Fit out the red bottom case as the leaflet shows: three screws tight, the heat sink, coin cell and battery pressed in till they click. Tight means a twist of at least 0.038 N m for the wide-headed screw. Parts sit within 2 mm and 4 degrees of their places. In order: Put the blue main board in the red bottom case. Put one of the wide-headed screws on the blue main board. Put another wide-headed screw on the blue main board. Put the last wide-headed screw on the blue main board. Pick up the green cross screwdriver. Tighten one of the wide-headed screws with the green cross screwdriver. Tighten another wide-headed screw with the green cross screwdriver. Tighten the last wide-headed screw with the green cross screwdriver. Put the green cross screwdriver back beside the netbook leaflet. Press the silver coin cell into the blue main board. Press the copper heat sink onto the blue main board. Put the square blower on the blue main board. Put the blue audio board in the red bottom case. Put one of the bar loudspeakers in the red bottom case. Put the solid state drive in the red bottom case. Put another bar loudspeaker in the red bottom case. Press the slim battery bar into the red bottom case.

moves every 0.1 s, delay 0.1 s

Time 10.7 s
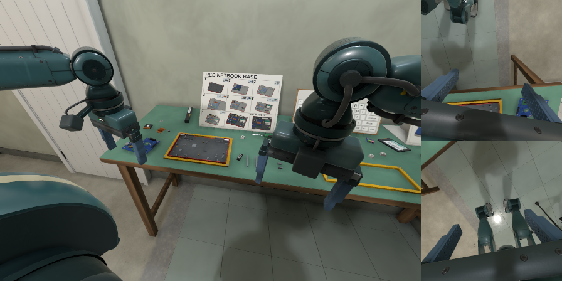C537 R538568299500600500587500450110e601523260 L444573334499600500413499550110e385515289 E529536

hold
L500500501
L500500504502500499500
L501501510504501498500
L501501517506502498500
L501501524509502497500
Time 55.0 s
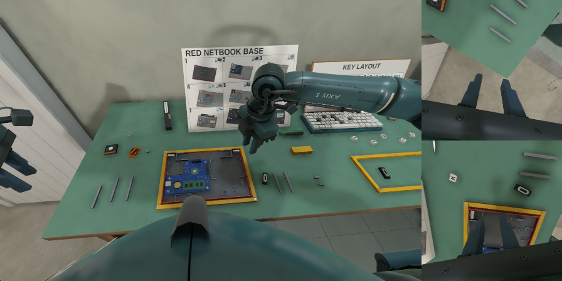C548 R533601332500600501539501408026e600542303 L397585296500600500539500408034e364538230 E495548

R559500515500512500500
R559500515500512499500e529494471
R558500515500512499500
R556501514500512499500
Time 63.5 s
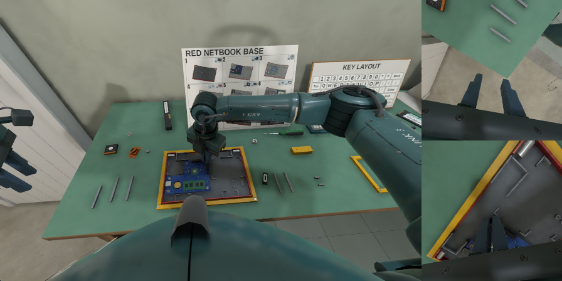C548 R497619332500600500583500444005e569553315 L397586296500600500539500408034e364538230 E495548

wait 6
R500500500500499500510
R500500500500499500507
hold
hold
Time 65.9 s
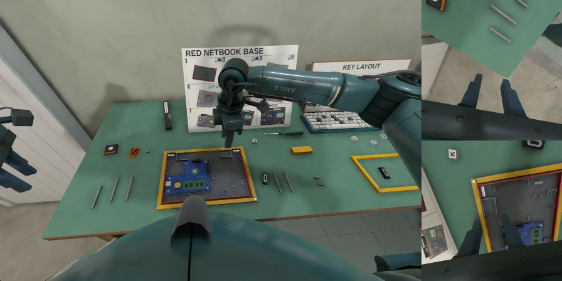C548 R515602339500600500505500400035e585545311 L397586296500600500539500408034e364538230 E495548

R530500513500547500500
R530500513500547500500
R531500513500547500500
R531500513500547500500
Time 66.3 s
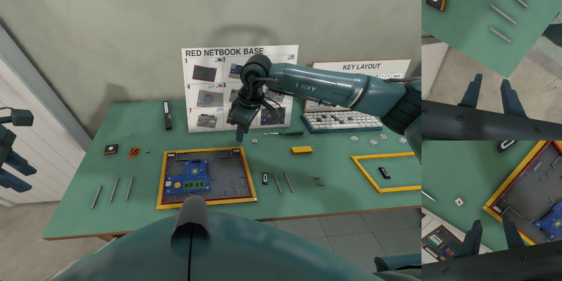C548 R528601345500600500439500421035e593546307 L397586296500600500539500408034e364538230 E495548

R531500513500547500500
R531500512500547500500e513497492
R531500512500547500500e514495491
R531499513500547500500e511499492
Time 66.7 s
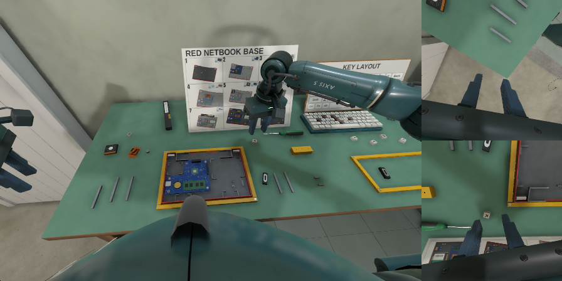C548 R542602350500600501402500480035e600546303 L397586296500600500539500408034e364538230 E495548

R531499513499547500500e510501492
R531500512499547500500e509500493
R531501513500547500500e509500493
R530500513500547500500e508500493
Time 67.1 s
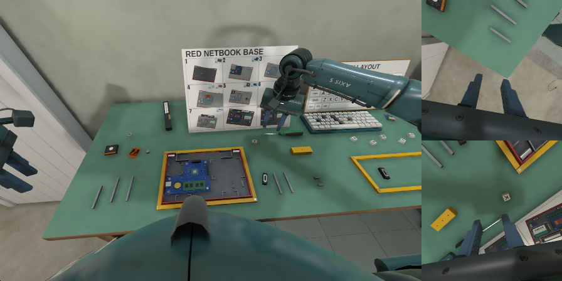C548 R555602355500600500413500549035e605546299 L397586296500600499539500408034e364538230 E495548

R530500513500547500500e506499495
R529502512500545500500
R524506510500538500500
R517511507500529500500
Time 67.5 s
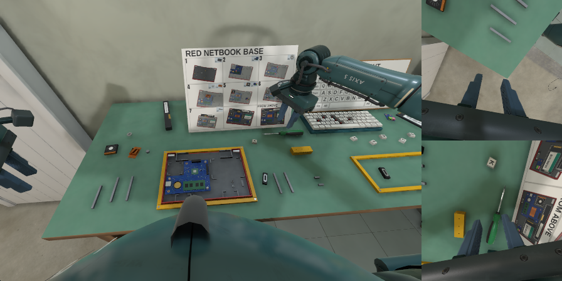C548 R568602361500600500464500593035e608545297 L397586296500600499539500408034e364538230 E495548

R510516504500516500500
R505518502
R502512501
hold
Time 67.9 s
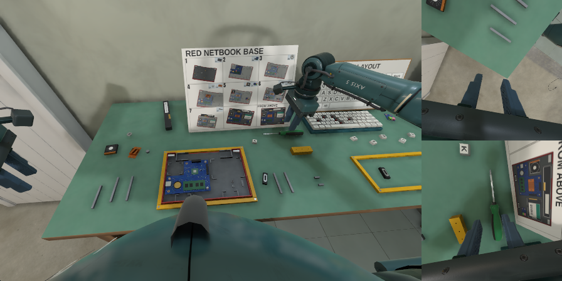C548 R574608363500600500491500600035e608548296 L397586296500600500539500408034e364538230 E495548

hold
hold
R500507502500504500500
R500515504500508500500
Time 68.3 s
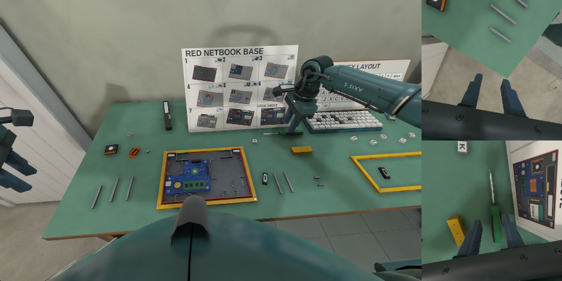C548 R574609363500600500491500600035e608548296 L397586296500600500539500408034e364538230 E495548

R501520504500508500500
R501520502500506500500
R500518501
R499515501
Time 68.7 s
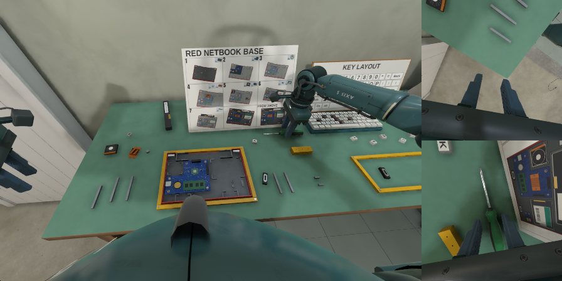C548 R574617364500600500502500600035e606551297 L397586296500600500539500408034e364538230 E495548

R500509500
hold
hold
hold
R500500500500500500465
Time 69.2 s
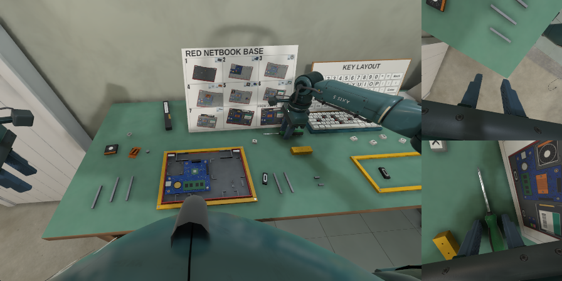C548 R574621364500600500502500600035e606553297 L397586296500600500539500408034e364538230 E495548

hold
hold
hold
hold
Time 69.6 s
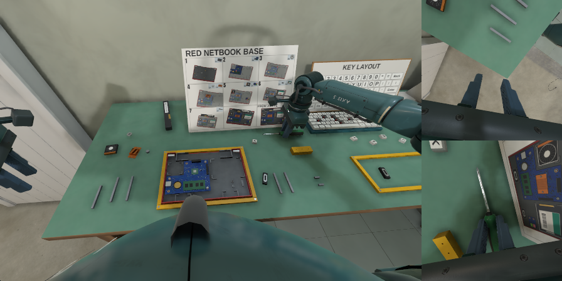C548 R574621364500600500502500600017e606553297 L397586296500600500539500408034e364538230 E495548

hold
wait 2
R500490500
R499479500
R495470497500495499500
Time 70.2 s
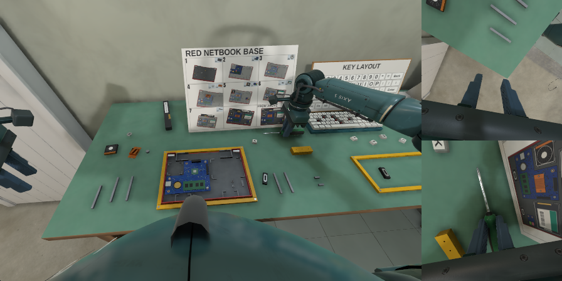C549 R574618364500600500502500600016e606552297 L397586296500600499539500408034e364538230 E495548

R489468493500488497500
R482472489501475494500
R475479485502462491500
R470484483503456490500
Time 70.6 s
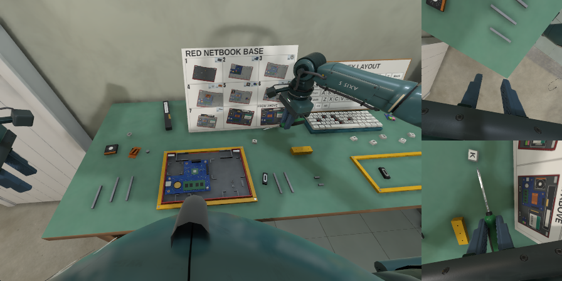C548 R568606361506600502474499597016e607547297 L397586296500600500539500408034e364538230 E495548

R468484484505455491500e498489503 L502500500500499500510
R467485484506455493500e500490501 L510497502498496499500
R466485484507455494500e501492500 L520494505495492497500
R465486483509455495500e502492499 L535489511492485495500
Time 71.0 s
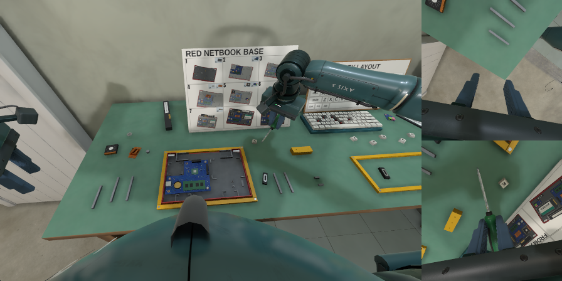C548 R554599354513598517419500559016e606543298 L400585296501600497542497409044e364538232 E495548

R463485484510455497500 L548485514489479493500
R463484483509455499500 L557482516488476491500
R463484483509456500500 L560482517488475489500e512488546
R462484482510456502500 L561482517489475488500e514490541
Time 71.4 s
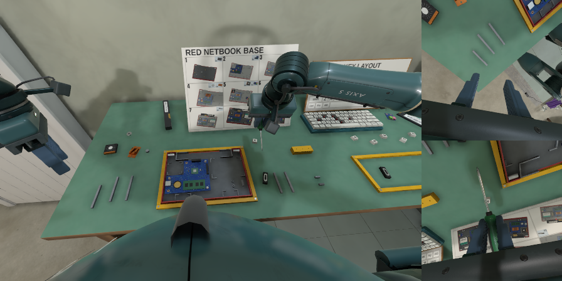C549 R538591347498594535400500495016e607540298 L421577302515598484566478429044e366534251 E495548

R460484481509455504500 L561481518491474487500e514492534
R460485480508454505500 L562481519492474486500e514493529
R460484479508455507500 L562480521494474485500
R461484477506455509500 L561480522495474484500
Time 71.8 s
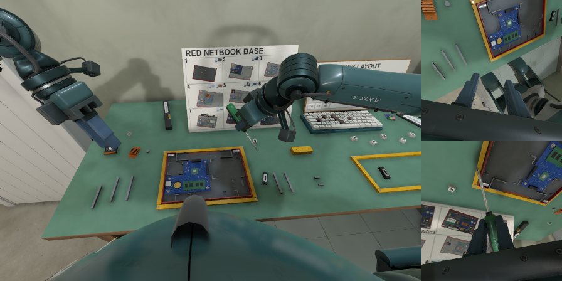C548 R520585338468587536425500433016e609539296 L448570310540590481581456462044e373530267 E495548

R461483476505455509500 L560480522496474484500
R463484477504457509500 L558481522498475484500
R466485478502460509500 L552482521499477485500
R475488483500469508500 L539486516501483488500
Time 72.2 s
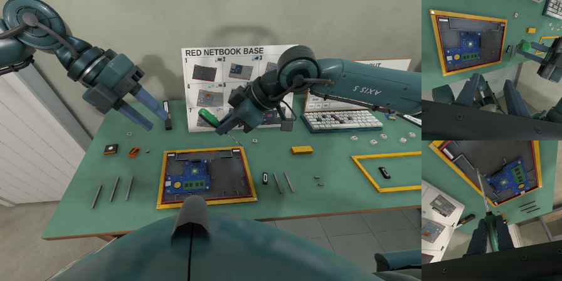C548 R504578329441580512481500402016e608541297 L473561319563577495577437495044e379529277 E495548

R484492488500479506500 L525491511501489492500
R492496493500489503500 L512495506501494496500
hold
hold
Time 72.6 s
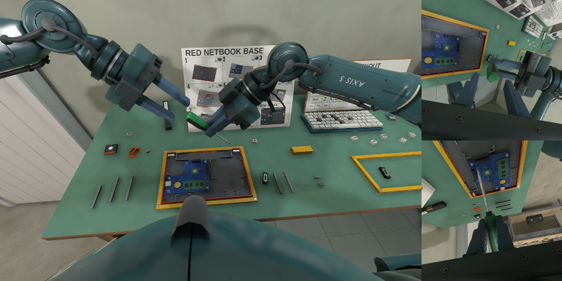C548 R498575324434575494508500400016e603544300 L483558323570571505571430506044e382528280 E495548

hold
L500500500
hold
L503503501
L507507503501499500500
L512512504501499500492
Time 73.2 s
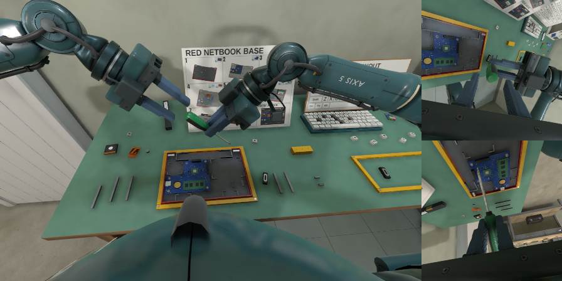C548 R498575324434575495508500400016e603544301 L483558323570571505571429505044e382529281 E495548

L516516502e510500511
L516517501e509500510
L514514501
L509509501
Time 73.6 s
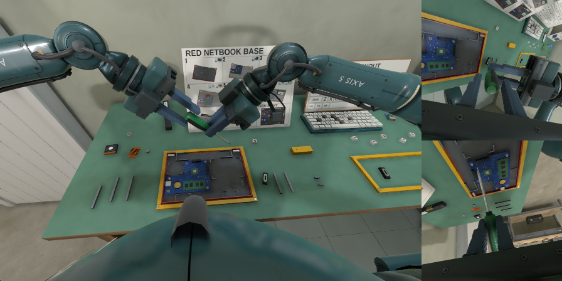C548 R498575324434575495508500400016e603544301 L489564324570571506571429505036e386529285 E495548

hold
hold
hold
L503502499
L505504498
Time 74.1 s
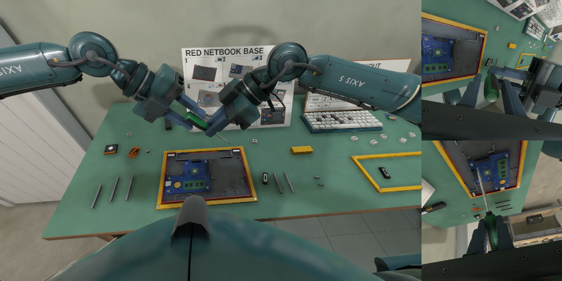C548 R498575324434575495508500400016e603544301 L492567324570571506571429505036e387530286 E495548

L506506497499501500500
L506505497
hold
hold
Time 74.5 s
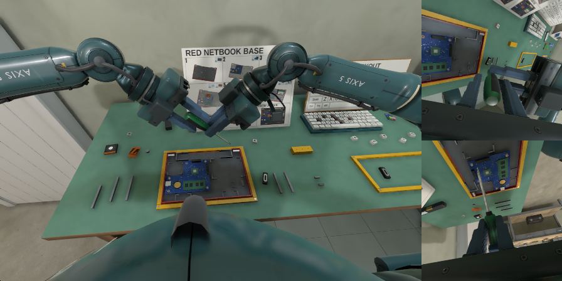C548 R498575324434575495508500400016e603544301 L494569323570571505571429505036e389530288 E495548

L500500500
L500500500500500500464
hold
hold
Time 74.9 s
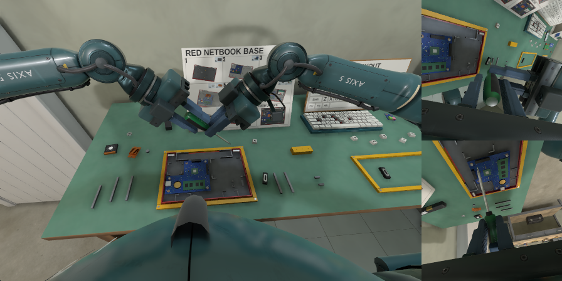C548 R498575324434575495508500400016e603544301 L494569323570571505571429505029e389530288 E495548

hold
hold
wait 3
R500500500500500500518
hold
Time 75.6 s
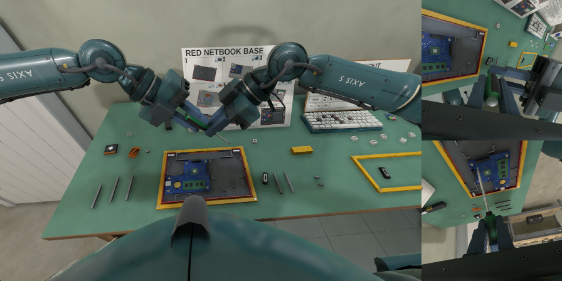C548 R498575324434575495508500400016e603544301 L494569323570571505571430505023e389530288 E495548

hold
hold
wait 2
R502497500
R507492501
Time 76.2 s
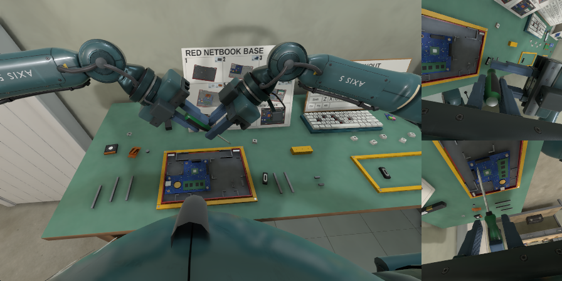C548 R498575324434575495508500400034e603544301 L494569323570571505571429505023e389530288 E495548

R514485501e509491493
R519478501e513488490
R519478502
R515483501
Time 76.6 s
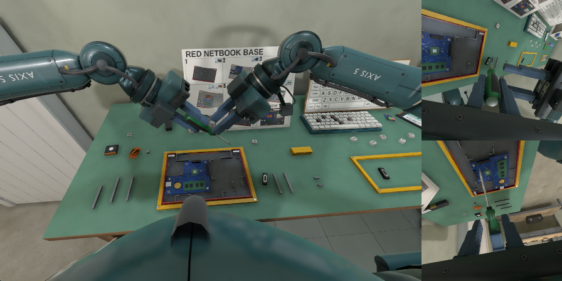C548 R503570325434575495507500400034e607542298 L494570323570571505571429505023e389530288 E495548

R509489501
hold
hold
R500500500
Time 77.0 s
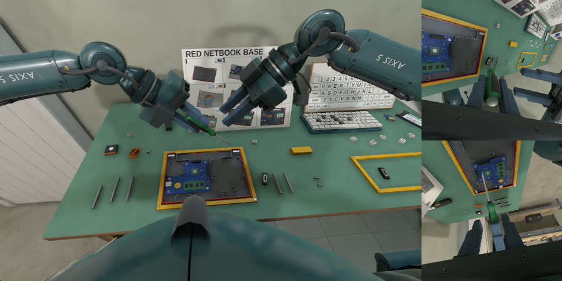C548 R508565325434575495508500400034e609540296 L494570323570571505571429505023e389530288 E495548

hold
R505501499500500499500 L497502500500496502500
R514504498501500496500 L492505500499489506500
R527507496501500493500 L486508499497480511500
R539511494501500490500 L479512498495471517500
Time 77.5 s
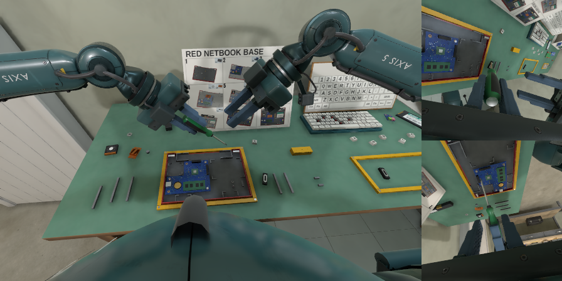C549 R512566324437578495508500400034e611540294 L492571323565575512574434514023e388528287 E495548

R549513492501500488500 L474514496492465520500
R556515491501500486500 L472515494488461520500
R559516491501500485500 L470516492484459519500
R560516491501500485500 L470516491481459517500
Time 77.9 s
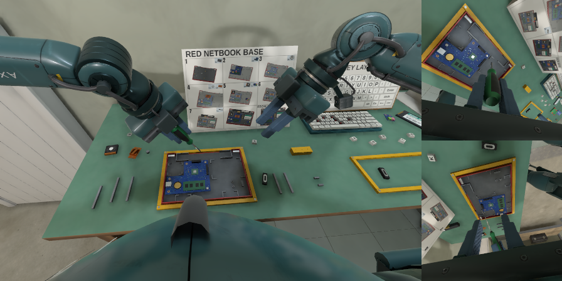C548 R534572321453588497507500400034e620539284 L481577321530592525569460561023e393515287 E495548

R561516491501500485500 L472514490480460514500e519488508
R561516492501500484500 L476513489480463510500e514494506
R561516491501500484500 L483513491483471506500
R561515491502500485500 L490514494490483503500
